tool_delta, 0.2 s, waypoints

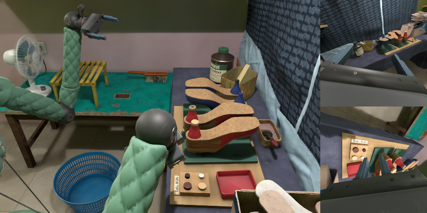R 17 540 558, 17 85 50, -48 -37 79, 29. L -248 398 1249, 91 7 -41, -40 41 -82, 110. Base. Camera 699, -2 56 83, 100 3 0

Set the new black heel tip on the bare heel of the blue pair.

R492494520510496484500 L501500500500500500500 B499500500
